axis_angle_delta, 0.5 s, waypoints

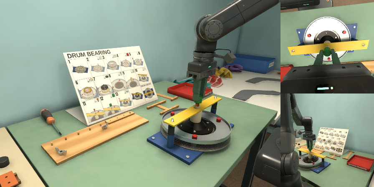R 375 149 1001, 0 0 -100, 2 100 0, 26. Base. Camera 76 754 1239, 65 -68 -34, -72 -70 2

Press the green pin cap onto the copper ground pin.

position: 0.0 -0.1 -1.0; rotation: 0.84 -0.54 -0.03 0.2; gripper: 0.0
base: 0.0 0.0 0.0
